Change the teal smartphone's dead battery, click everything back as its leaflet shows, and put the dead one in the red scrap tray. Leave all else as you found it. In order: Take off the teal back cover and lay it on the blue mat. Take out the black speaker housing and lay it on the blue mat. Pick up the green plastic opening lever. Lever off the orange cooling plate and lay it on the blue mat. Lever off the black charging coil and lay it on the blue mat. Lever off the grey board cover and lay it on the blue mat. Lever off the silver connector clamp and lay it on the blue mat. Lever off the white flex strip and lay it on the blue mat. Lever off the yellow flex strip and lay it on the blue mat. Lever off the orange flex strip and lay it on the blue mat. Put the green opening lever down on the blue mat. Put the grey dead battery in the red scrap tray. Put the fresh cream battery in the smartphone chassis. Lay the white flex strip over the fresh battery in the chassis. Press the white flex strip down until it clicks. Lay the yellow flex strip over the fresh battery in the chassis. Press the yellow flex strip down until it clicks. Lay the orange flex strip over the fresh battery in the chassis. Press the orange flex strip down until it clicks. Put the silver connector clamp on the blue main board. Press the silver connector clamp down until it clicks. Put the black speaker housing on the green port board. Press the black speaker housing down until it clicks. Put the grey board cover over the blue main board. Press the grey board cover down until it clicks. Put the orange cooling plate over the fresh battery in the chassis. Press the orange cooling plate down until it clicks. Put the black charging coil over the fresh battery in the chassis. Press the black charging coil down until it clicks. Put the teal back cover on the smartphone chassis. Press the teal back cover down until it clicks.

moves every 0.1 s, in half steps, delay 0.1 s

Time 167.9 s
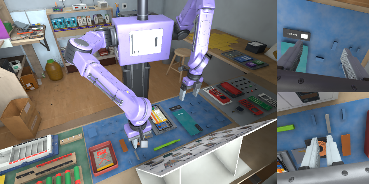C539 R498646342500600501409500459018e438565395 L568640414499600500591500541082e574515461

hold
hold
R499500497
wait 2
R502508497
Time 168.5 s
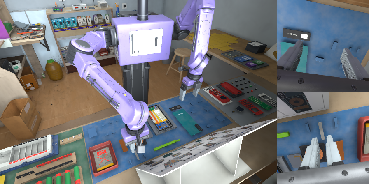C539 R496646338500600500409500459018e439566395 L568640414499600500591500541082e574516461

R504516493
R507528488
R506536485
R505538487
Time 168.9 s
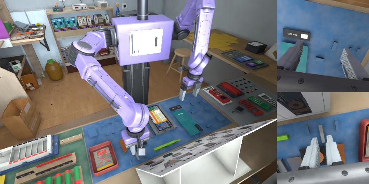C539 R496649337500600500409500459018e441567395 L568640414499600500591500541082e574516461

R502534492
R502522497
R501514498
hold
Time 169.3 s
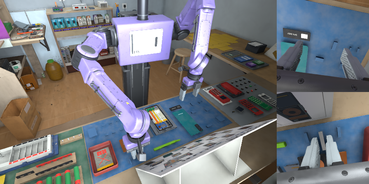C539 R497654336500600500409500459018e444571394 L568640414499600500591500541082e574516461

R500504500
R500502500
R500502500500500500489
R500500500
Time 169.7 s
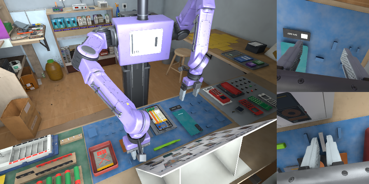C539 R497655335500600500409500459018e444571394 L568640414499600500591500541082e574516461

hold
hold
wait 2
R500496500
R500490500
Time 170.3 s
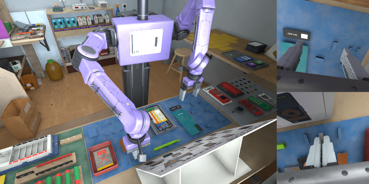C539 R497655335500600500409500459007e444571394 L568640414499600500591500541082e574516461

R499476502
R501462503500502500500
R507452509500510500500
R513454517500520500500
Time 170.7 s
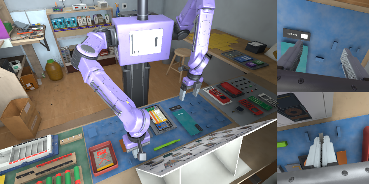C539 R497651336500600500408500460007e443569394 L568640414499600500591500541082e574516461

R522466529500532500500
R529480538500542500500
R533490546500548500500
R535496547500552500500
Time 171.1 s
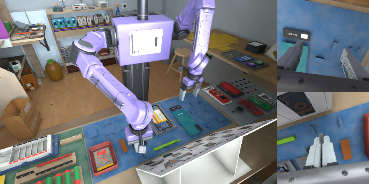C539 R500646340500600500403500476007e442565395 L568640414499600500591500541082e574516461

R536498549500552500500
R534500548500552500500
R536498549503552499500
R536498549503552499500
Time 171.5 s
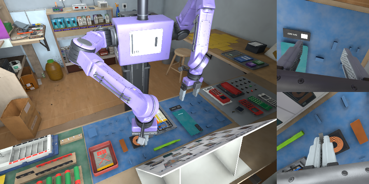C539 R506646347500600499400500503007e442564395 L568640414499600500591500541082e574516461

R536498549501554498500
R534500548500554500500
R534500548500554500500
R534500548502552501500
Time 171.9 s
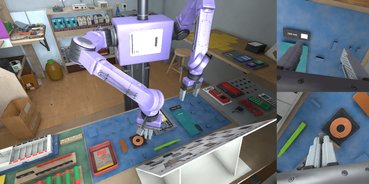C539 R510645354500600500404500528007e442563395 L568640414499600500591500541082e574516461

R537500548502552501500
R537500548500552500500
R536500549500552500500
R536498549500552500500
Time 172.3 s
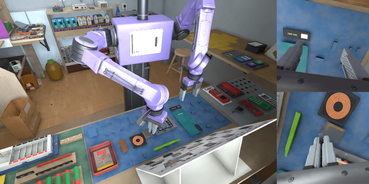C539 R517645362500600500418500557007e445563395 L568640414499600500591500541082e574516461

R534498548500554500500
R534498548500554500500
R534500548500552500500
R533502546500550500500
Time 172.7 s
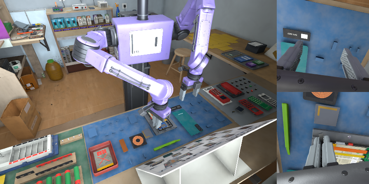C539 R521645369500600500434500575007e447562395 L568640414499600500591500541082e574516461

R529506538500542500500
R522512529500534500500
R514514520501522498500
R507514511
